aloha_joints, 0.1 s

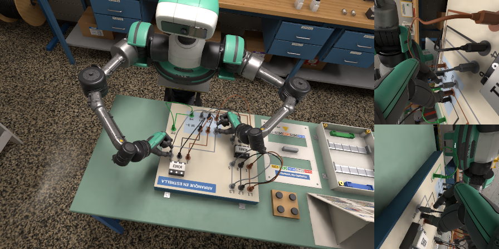R joints 104 25 -94 67 -31 95 26, 499 3 94, -3 71 -70, -100 -4 0, 8, tips 14 31 124, 15 63 126, 7 45 65, -10 42 58, -22 41 52. L joints 95 68 -82 106 -35 106 25, 354 191 94, -12 -70 -71, 99 -15 -3, 8, tips 14 -31 124, 16 -64 126, 7 -44 65, -10 -42 58, -22 -41 52. Torso joints 184. Base. Camera 881 65 875, -55 -1 -83, -13 99 7
[1.665, 1.184, -1.432, 1.856, -0.619, 1.857, 0.430, 0.08, 0.014, -0.031, 0.124, 0.016, -0.064, 0.126, 0.007, -0.044, 0.065, -0.010, -0.042, 0.058, -0.022, -0.041, 0.052, 1.820, 0.434, -1.632, 1.167, -0.544, 1.662, 0.450, 0.08, 0.014, 0.031, 0.124, 0.015, 0.063, 0.126, 0.007, 0.045, 0.065, -0.010, 0.042, 0.058, -0.022, 0.041, 0.052, 0.184, 0.000, 0.000, 0.000]

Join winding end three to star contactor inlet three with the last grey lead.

[1.668, 1.183, -1.429, 1.859, -0.622, 1.862, 0.427, 0.10, 0.015, -0.030, 0.124, 0.015, -0.065, 0.126, 0.007, -0.045, 0.069, -0.010, -0.041, 0.064, -0.021, -0.040, 0.056, 1.822, 0.431, -1.631, 1.163, -0.545, 1.665, 0.446, 0.09, 0.015, 0.030, 0.124, 0.015, 0.063, 0.126, 0.006, 0.044, 0.069, -0.010, 0.041, 0.063, -0.021, 0.041, 0.056, 0.184, 0.000, 0.000, 0.000]
